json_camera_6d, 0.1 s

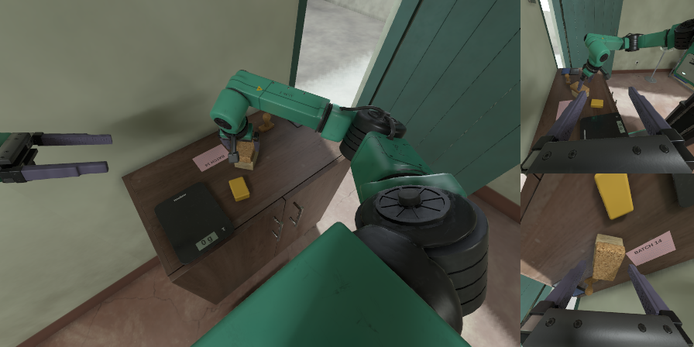R -56 -85 678, 5 21 98, -99 -9 7, 80. L -282 -38 379, 89 -9 44, 40 61 -68, 80. Camera 1415, 0 -59 -81
{"right": {"position": [-0.056, -0.085, 0.678], "rotation": [-0.101, 0.974, -0.205, -0.994, -0.089, 0.068], "gripper": 0.080}, "left": {"position": [-0.282, -0.038, 0.379], "rotation": [0.205, -0.786, -0.583, 0.401, 0.611, -0.683], "gripper": 0.080}}

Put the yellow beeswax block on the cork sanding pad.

{"right": {"position": [-0.056, -0.053, 0.657], "rotation": [0.035, 0.976, -0.217, -0.999, 0.032, -0.018], "gripper": 0.072}, "left": {"position": [-0.281, -0.038, 0.378], "rotation": [0.206, -0.786, -0.583, 0.402, 0.611, -0.682], "gripper": 0.080}}
